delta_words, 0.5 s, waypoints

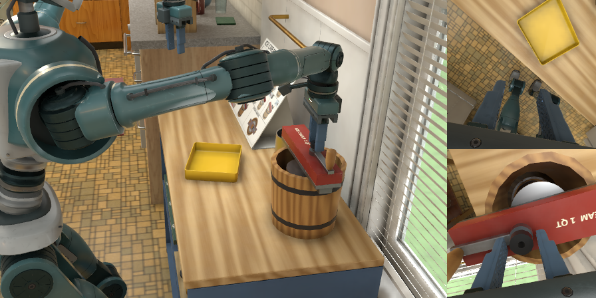R 225 534 1066, 0 100 1, -15 -1 99, 37. L -133 406 1406, 1 100 0, 63 0 -78, 40. Base. Camera 786, 0 46 89, 100 -1 0

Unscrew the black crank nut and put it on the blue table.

R up 1 cw 60 close 37 L right 0
